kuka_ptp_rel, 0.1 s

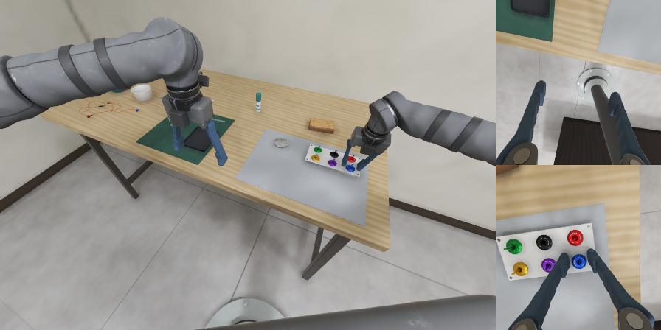R joints 79 68 -88 101 -133 94 -144, 534 -436 33, 15 -9 -98, -48 -88 0, 35. L joints 98 30 -87 104 138 -117 86, 485 84 190, 0 0 -100, -48 -88 0, 124. Camera 98 -8 562, 66 -7 -75, -10 -100 0

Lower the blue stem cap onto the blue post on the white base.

R: PTP_REL {A1 1.71, A2 1.19, A3 0.36, A4 1.24, A5 0.07, A6 2.08, A7 -1.21}
R: GRIP(75.0)
